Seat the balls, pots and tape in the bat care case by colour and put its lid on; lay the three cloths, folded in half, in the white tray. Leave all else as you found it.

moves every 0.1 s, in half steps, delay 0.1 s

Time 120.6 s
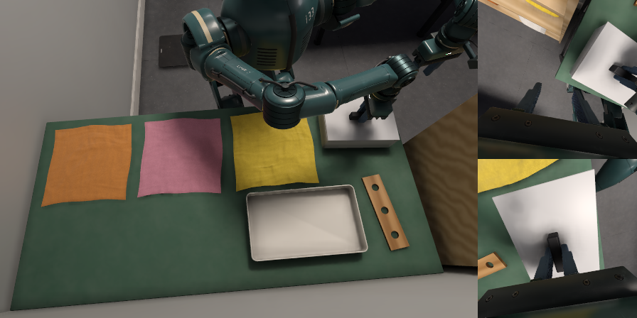C570 R593686350500600500499500600017e522625325 L629666373500600500403500475061e651634442

R498506500
hold
R496506498
R496506500
R498506502
hold
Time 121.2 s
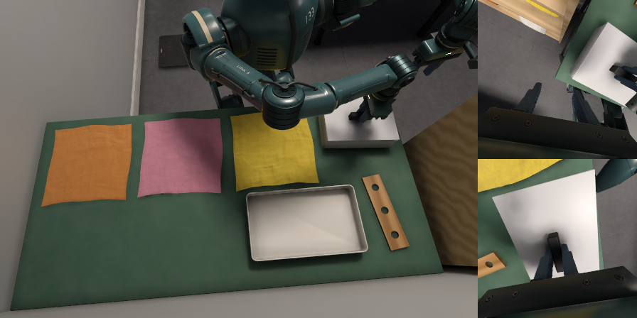C570 R593686350500600500498500600017e522625324 L629666373500600500403500475061e651634442

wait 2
R502506504
R502506504498500500500
R502506504498502500500
R504506502500506500500
R504506500500506500500
R504506500500500500500
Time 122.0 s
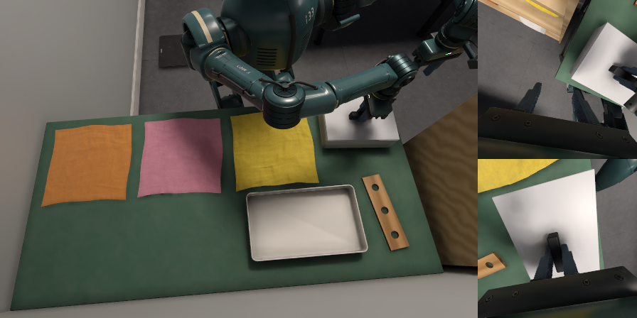C570 R593686350500600500500500600017e522625325 L629666373501600500403500475061e651634442

R502504498500498500500
R500506496500496500500
R500506494500494500500
hold
R498506496
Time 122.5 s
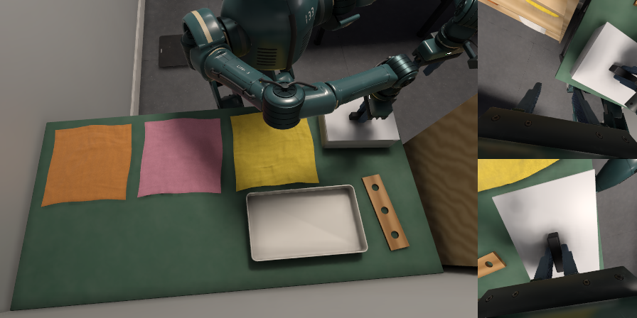C570 R593686350500600500498500600017e522625325 L629666373501600500403500475061e651634442

hold
hold
R496506496
R494506498
hold
hold
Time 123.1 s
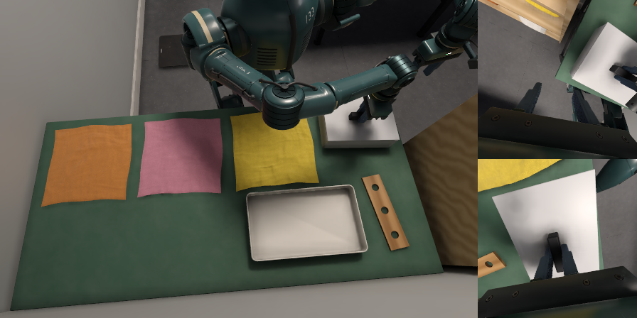C570 R593686350500600500498500600017e522625324 L629666373500600500403500475061e651634442

R498506502
hold
R498506504
R500506504
R502506506
R502506506
R504506506
R506506504
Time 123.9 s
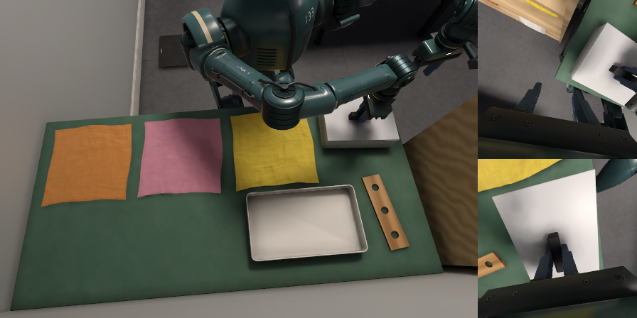C570 R593686350500600500498500600017e522625324 L629666373501600500403500475061e651634442

R506506504498500502500
hold
R504506500500498500500
R504506498
hold
R502506494
hold
